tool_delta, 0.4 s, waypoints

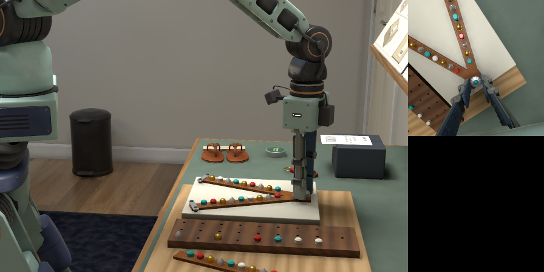R 195 439 1205, 1 100 0, 49 0 87, 26. Base. Camera 498, 0 27 96, 100 0 0

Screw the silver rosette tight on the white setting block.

R500501499500500574474 B500500500
